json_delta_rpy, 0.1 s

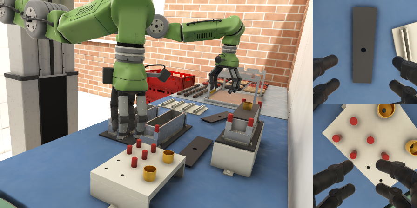R 510 -255 128, -1 1 -100, 77 -64 -1, 29, tips 18 -22 146, 18 22 146, -18 22 146, -18 -22 146. L 562 376 141, 0 0 -100, -96 28 0, 71, tips 19 44 146, 18 -44 147, -18 -43 147, -18 44 146. Base. Camera 792 -649 325, -46 85 -27, 87 49 8

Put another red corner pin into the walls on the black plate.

{"right": {"position": {"x": 6.1, "y": -7.6, "z": -7.4}, "rotation": {"roll": 0.0, "pitch": -0.1, "yaw": -2.5}, "grip": 0.22}, "left": {"position": {"x": 0.1, "y": -0.4, "z": 0.1}}}
